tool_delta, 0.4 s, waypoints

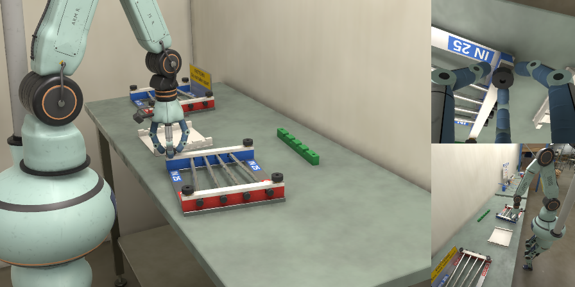R -148 556 1373, 0 100 0, -9 0 100, 37, tips 0 -27 146, 23 13 146, -23 13 146. Base. Camera 623, -1 37 93, 100 4 0

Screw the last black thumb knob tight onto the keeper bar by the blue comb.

R500500500500500389501t500500500i500500500m500500500 B500500500
